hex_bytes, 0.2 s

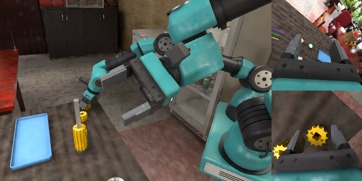R -252 564 902, -46 88 13, 26 -1 96, 67. L -24 172 293, -85 31 -43, -53 -50 68, 72. Camera 602, 2 46 89, 100 -5 0

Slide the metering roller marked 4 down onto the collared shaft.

7EF8058668008008005728008008008008008003C4
